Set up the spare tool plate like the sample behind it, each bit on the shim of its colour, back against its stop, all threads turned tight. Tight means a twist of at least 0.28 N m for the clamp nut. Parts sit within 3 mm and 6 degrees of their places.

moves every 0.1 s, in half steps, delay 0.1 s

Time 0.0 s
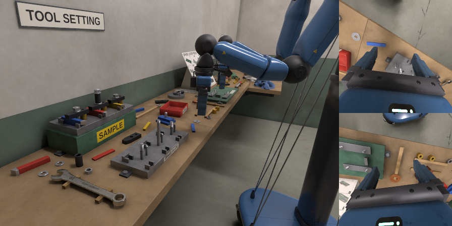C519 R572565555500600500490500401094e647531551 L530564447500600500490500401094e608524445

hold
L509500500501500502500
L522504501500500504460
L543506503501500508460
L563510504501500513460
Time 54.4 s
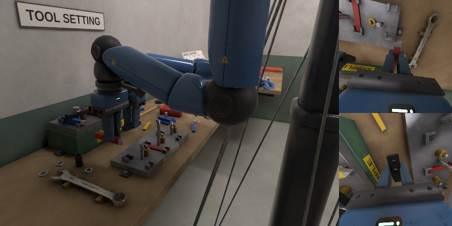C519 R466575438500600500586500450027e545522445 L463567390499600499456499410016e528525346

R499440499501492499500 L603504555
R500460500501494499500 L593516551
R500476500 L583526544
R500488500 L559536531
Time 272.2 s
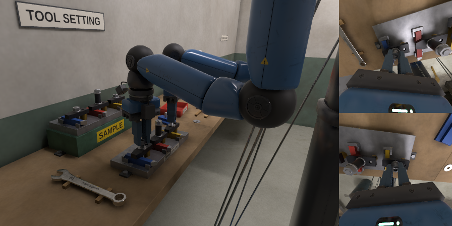C519 R502573439500600500517500599018e581525445 L480573394500600500579500562018e543525346

hold
hold
R500502500500546500500 L501502499500544500500
R500502500500594500500 L501502499500592500500
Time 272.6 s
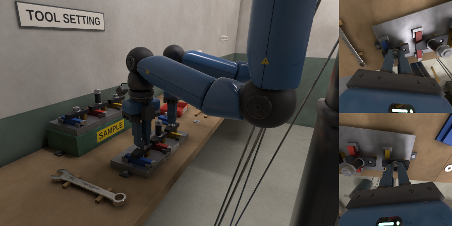C519 R503573439500600500517500599018e581525445 L480574394500600500579500562018e543525346

R500502500500610500500 L501502499500608500500
R500502500500610500500 L501502499500610500500
R500502500500610500500 L501502499499612499500
R500502500500610500500 L501502499499610499500
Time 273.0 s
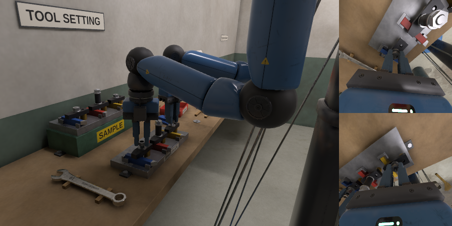C519 R502573439500600500580500560018e582525445 L480574394500600501600500492018e543525345

R500502500500610500500 L501502499500610500500
R500502500500610500500 L501502499500610500500
R500502500500610500500 L501502499500610500500
R500502500500612500500 L501502499499610501500
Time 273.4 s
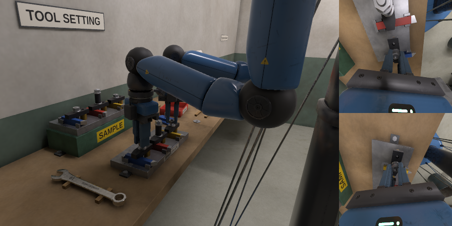C519 R502574439500600500598500482018e581525445 L480574394500600501561500421018e543525346

R501502501500612500500 L501502499499610501500
R501502501500610500500 L501502499500610500500
R503502500500610500500 L501502499500610500500
R503500500500610500500 L501502499500610500500
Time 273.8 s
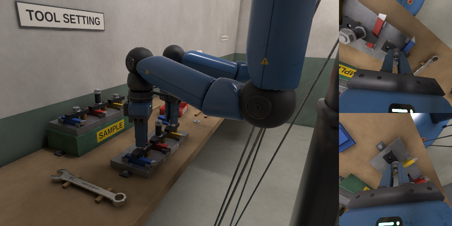C519 R502574439500600500553500415018e581525445 L480574394500600500482500402018e543525346

R501500499500612500500 L501502499500610500500
R501500499500612500500 L501500499499610501500
R501500499500610500500 L501500499499610501500
R501500499500610500500 L501500499500610500500
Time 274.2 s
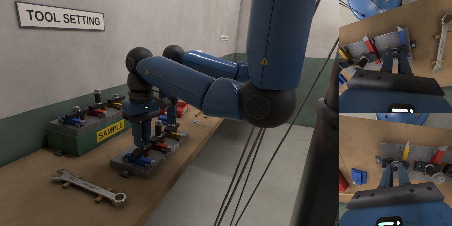C519 R502574439500600500472500404018e581525445 L480574394500600500415500447018e543525346

R501500499500610500500 L501500499500610500500
R501500499500610500500 L501500499500608500500
R501500499499610501500 L501500499500610500500
R501500499499608501500 L501500499500610500500
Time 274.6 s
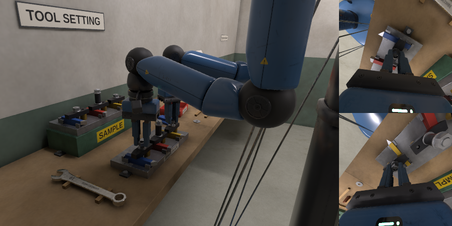C519 R502574439500600500410500456018e581525445 L480574394500600500404500527018e543525346

R501500499500610500500 L501500499500610500500
R501500499500610500500 L501500499500608500500
R501498499500610500500 L501500499500610500500
R501498499500610500500 L501500499501610501500
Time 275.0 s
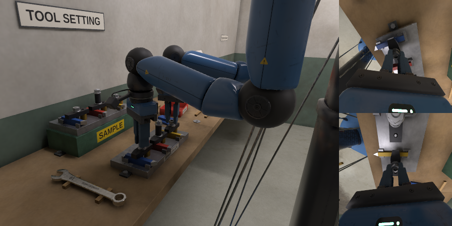C519 R502574439500600500407500536018e582525445 L480574394500600500455500589018e543525346

R500498497500608500500 L501500499501610501500
R500498497500602500510 L501500499500602500510
R499498499500564500509 L501500499500564500509
R500498500500522500500
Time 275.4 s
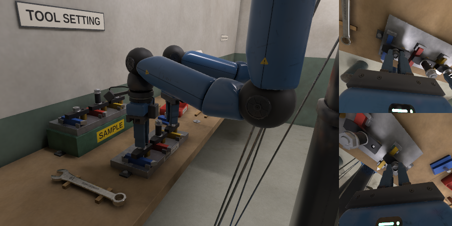C519 R503574439500600500462500593018e582525445 L480574394500600500534500594018e543525346

L501500499500504500500
hold
hold
R500500500
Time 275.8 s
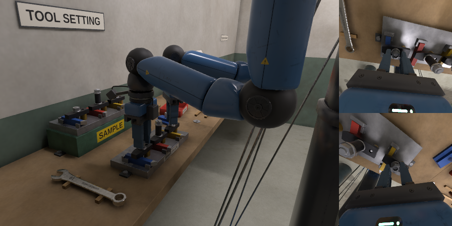C519 R503574439500600500471500596027e581525445 L481574394500600500543500590027e543525345

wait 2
R500500500500452500500 L500498500500450500500
R501500499500404500500 L500498500500402500500
R501500499500386500500 L500500500500386500500
R500500500500386500500 L500500500500386500500
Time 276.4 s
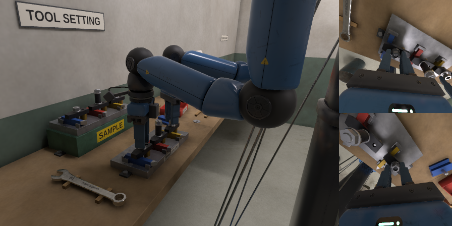C519 R503574439500600500440500580027e581525445 L480574394500600500508500600027e543525345

R500500500500384500500 L500500500500386500500
R500498500500384500500 L500500500500384500500
R500498500500384500500 L500500500500384500500
R500500500500386500500 L500500500500386500500
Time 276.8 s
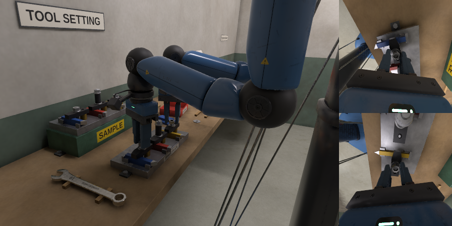C519 R503574439500600500400500505027e582525445 L480574394500600500429500571027e543525345

R500500500500386500500 L500500500500386500500
R500500500500384500500 L500498500500384500500
R500500500500386500500 L500498500500384500500
R501500501500386500500 L500500500500386500500
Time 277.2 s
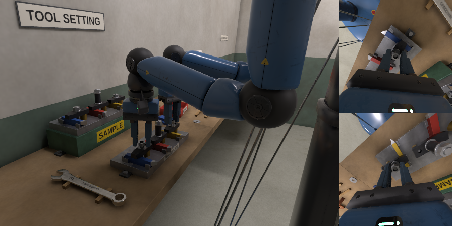C519 R502574439499600500432500427027e582525445 L480574394500600500400500491027e543525345

R501500501501384499500 L500500500500386500500
R500500500501384499500 L500500500501384499500
R499500499500386500500 L500500500501384499500
R500498500500384500500 L500500500500384500500
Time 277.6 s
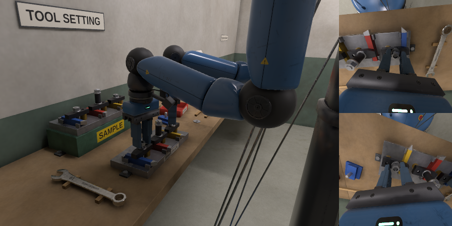C519 R503574439500600500512500401027e582525445 L480574394500600500443500418027e543525346

R500498500500386500500 L500498500500386500500
R500500500500386500500 L500498500500386500500
R500500500500384500500 L500500500500386500500
R500500500500384500500 L500500500500386500500
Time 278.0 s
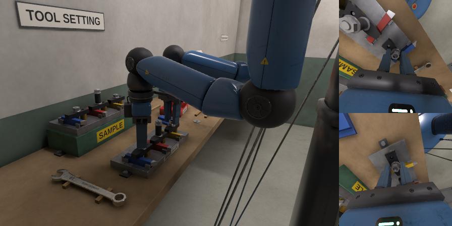C519 R502574439500600500584500446027e582525445 L480574394500600500526500403027e543525346

R500500500500386500500 L500500500500384500500
R500500500501386501500 L500500500500384500500
R500498500501384501500 L503500500500384500500
R501498499500392500486 L503500500500394500486
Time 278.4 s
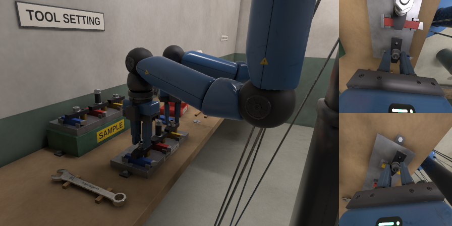C519 R502574439500600500596500529027e582525445 L480574394500600500591500458027e543525346

R501500499500434500500 L500498500500434500500
R500500500500476500500
L500500500500496500500
hold
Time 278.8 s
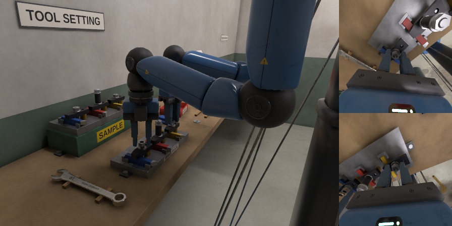C519 R502574439500600500568500573027e582525445 L480574394500600500600500508022e543525346

hold
hold
R500500500500502500492 L500500500500500500492
hold
R500500500500500500500
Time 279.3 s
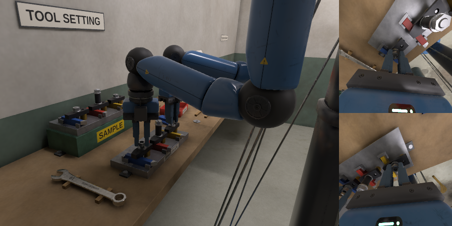C519 R502574439500600500569500573018e582525445 L480574394500600500600500508018e543525346

hold
R500500500500508500500 L500500500500508500500
R500500500500548500500 L500500500500548500500
R500500500500592500500 L500500500500592500500
R500500500500612500500 L500500500500612500500
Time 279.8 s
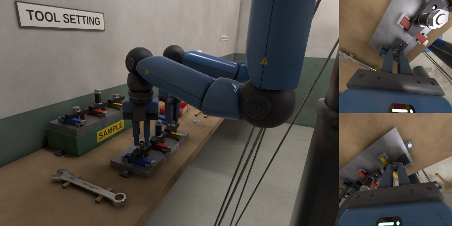C519 R502574439500600500579500561018e582525445 L480574394500600500600500493018e543525346

R500500500500614500500 L500500500500616500500
R500500500500614500500 L500500500500614500500
R500500500500614500500 L501500499500614500500
R500500500500616500500 L501500499500616500500
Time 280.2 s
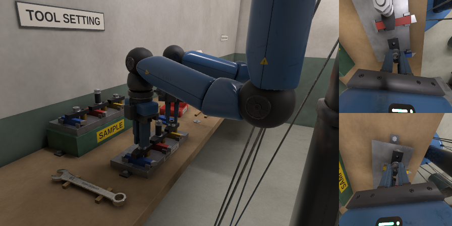C519 R502574439500600500598500481018e582525445 L480574394500600500560500420018e543525346

R500500500500614500500 L501500499500614500500
R500500500500614500500 L501500499500614500500
R500500500500616500500 L501500499500616500500
R500500500500616500500 L501500499500616500500
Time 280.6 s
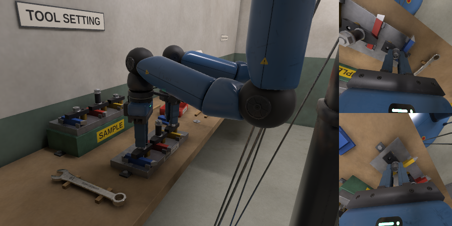C519 R502574439500600500549500413018e581525445 L480574394500600500477500403018e543525346

R500500500500616500500 L501500499500616500500
R501500499500616500500 L501500499500614500500
R501500499500614500500 L501500499500614500500
R501500499500614500500 L501500499500616500500
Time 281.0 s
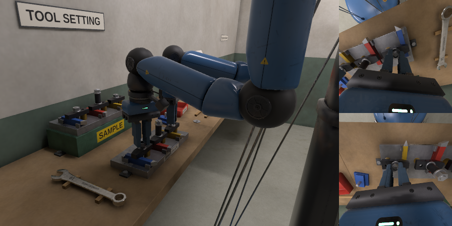C519 R502574439500600500464500407018e581525445 L480574394500600500411500455018e543525346

R501500499500614500500 L501500499500616500500
R501500499500616500500 L501500499500616500500
R501500499500616500500 L501500499500614500500
R501500499500614500500 L501500499500614500500
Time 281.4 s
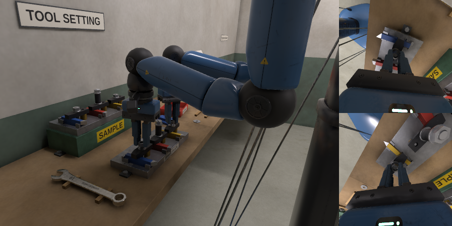C519 R502574439500600500405500468018e581525445 L480574394500600500408500540018e543525346

R501500499500616500500 L500500497500616500500
R501500499500616500500 L499500499500616500500
R501500499500616500500 L500500500500616500500
R500500500500614500500 L500500500501614501500
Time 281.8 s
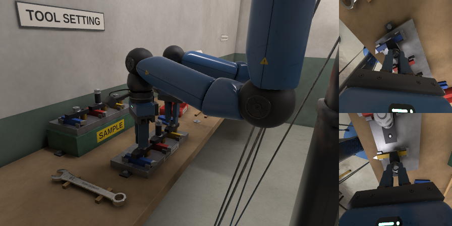C519 R502574439500600500415500552018e582525445 L480574394500600500471500596018e543525346

R500500500500606500510 L500500500501606501510
R500500500500566500509 L500500500500566500509
R500500500500524500500 L500500500500524500500
hold
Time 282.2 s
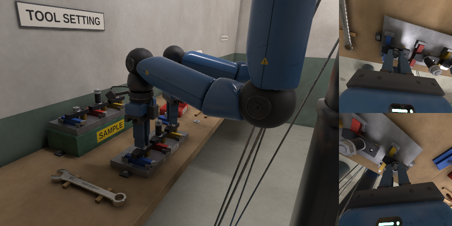C519 R502574439500600500469500595018e582525445 L480574394500600500541500591018e543525346

hold
hold
hold
hold
R500500500500452500500 L500500500500452500500
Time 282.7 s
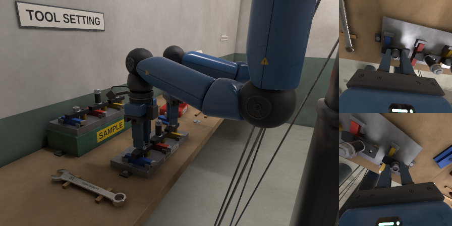C519 R502574439500600500471500596027e582525445 L480574394500600500543500590027e543525346

R500500500500402500500 L500500500500404500500
R500498500500386500500 L500500500500386500500
R501498499500386500500 L501500499500384500500
R501500499500386500500 L501500499500386500500
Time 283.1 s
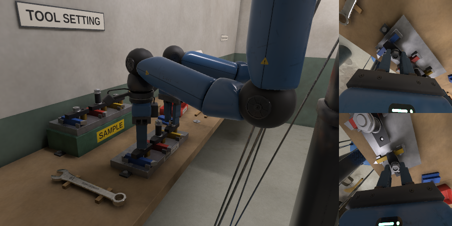C519 R502574439500600500417500556027e582525445 L480574394500600500476500597027e543525346

R500500500500384500500 L500500500500386500500
R500500500500384500500 L500498500500384500500
R500500500500386500500 L500498500500384500500
R500500500500386500500 L500500500500384500500
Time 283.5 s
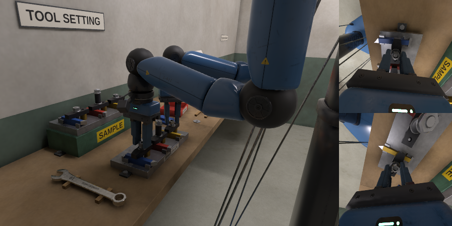C519 R503574439500600500404500472027e582525445 L480574394500600500410500544027e543525345

R500500500500386500500 L500500500500386500500
R500500500500384500500 L500500500500386500500
R500498500500384500500 L500500500501384499500
R500498500500386500500 L500500500501386499500
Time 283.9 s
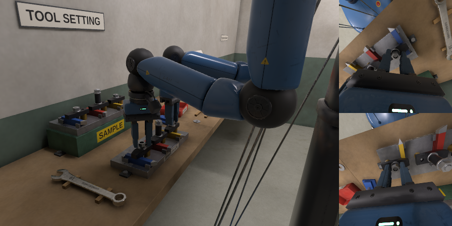C519 R502574439500600500459500409027e582525445 L480574394500600500409500459027e543525345

R500500500500386500500 L500500500500386500500
R500500500500384500500 L500498500500384500500
R500500500500384500500 L500498500500386500500
R500500500500384500500 L500500500500386500500
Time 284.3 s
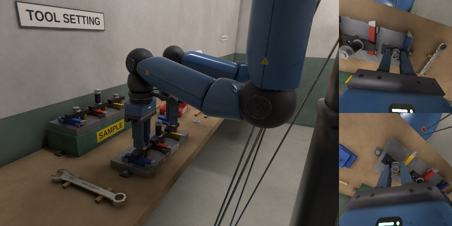C519 R502574439500600500544500410027e582525445 L480574394500600500472500404027e543525345

R500500500500386500500 L500500500500384500500
R500498500500386500500 L500500500500384500500
R500498500500384500500 L500500500500384500500
R500500500501384501500 L500500500501386499500
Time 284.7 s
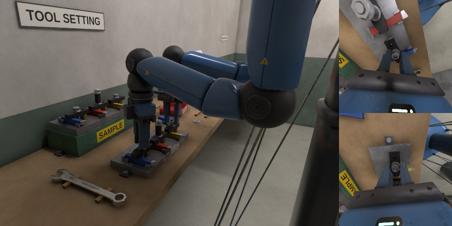C519 R502574439500600500597500476027e581525445 L480574394500600500556500417027e543525346

R500500500501386501500 L500498500500386500500
R501500499500386500500 L503498500500384500500
R500500500500392500486 L501500501501392501486
R500500500500432500500 L500500500500434500500
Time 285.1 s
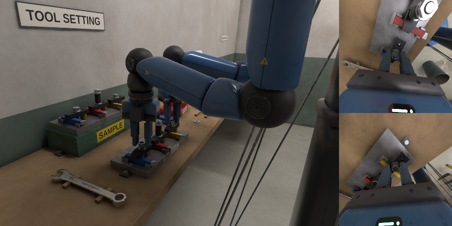C519 R502574439500600500582500558027e582525445 L480574394500600500599500489027e543525346

L500500500500476500500
L500500500
hold
hold
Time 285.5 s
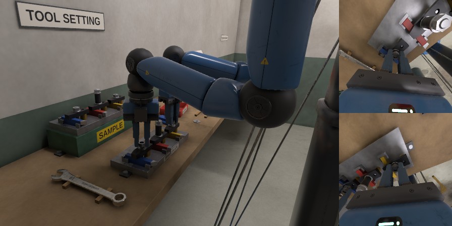C519 R502574439500600500569500573018e582525445 L480574394500600500600500509018e543525346

hold
R500498500500500500492 L500500500500502500492
hold
L501500499500500500500
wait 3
R500498500500548500500 L500500500500548500500
